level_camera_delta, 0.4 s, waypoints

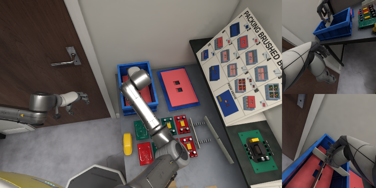R -45 830 535, -2 100 7, -26 -7 96, 0, tips 17 42 133, 25 58 135, 7 56 135, -11 46 60. L -332 866 388, 5 100 -4, -68 0 -74, 81, tips 11 -3 134, 25 -99 135, 7 -100 135, -12 -100 131. Base. Camera 1766, 0 88 48, 100 0 0

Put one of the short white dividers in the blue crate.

R500520500t494514495i499494497m499493496r500500500 L500500500500500500501t500501500i500500500m500500500r500500500 B500500500
